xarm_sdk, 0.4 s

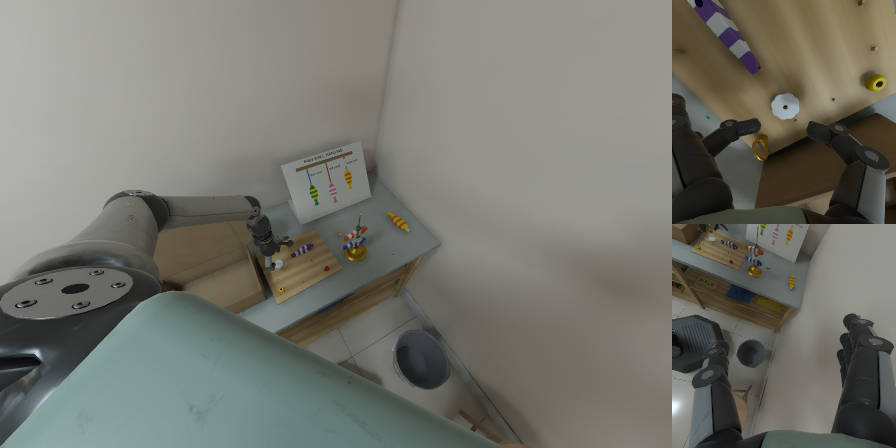R 413 -466 549, 50 58 -65, 87 -35 35, 126, tips 0 -75 145, 23 74 147, 0 74 147, -23 74 147. L 458 443 59, 2 -5 -100, -96 -28 -1, 48, tips 0 33 129, 23 -103 129, 0 -32 131, -23 -100 131. Base. Head 23 52. Camera 123 29 888, 57 24 -78, 39 -92 0
right.set_servo_cartesian([413.5, -466.1, 548.9, 151.8, -42.4, 87.8])
right.set_gripper_position(850)
right.move_thumb(0.0, -75.3, 145.1)
right.move_index(23.0, 73.6, 146.7)
right.move_middle(0.0, 73.6, 146.7)
right.move_ring(-23.0, 73.6, 146.7)
left.set_servo_cartesian([458.3, 443.0, 59.0, -179.6, -2.8, -73.8])
left.set_gripper_position(323)
left.move_thumb(0.0, 33.4, 128.9)
left.move_index(23.0, -102.6, 128.8)
left.move_middle(0.0, -32.2, 130.6)
left.move_ring(-23.0, -100.2, 131.3)
base.move(0.0, 0.0, 0.0)
head.move(22.8, 51.6)

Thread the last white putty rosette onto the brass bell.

right.set_servo_cartesian([413.5, -466.2, 548.8, 151.7, -42.3, 87.8])
left.set_servo_cartesian([457.6, 441.7, 40.1, -179.3, -2.8, -62.3])
left.set_gripper_position(329)
left.move_thumb(0.0, 33.7, 129.6)
left.move_index(23.0, -102.7, 128.7)
left.move_middle(0.0, -32.5, 130.7)
left.move_ring(-23.0, -103.1, 128.6)
base.move(0.1, -0.1, 0.0)
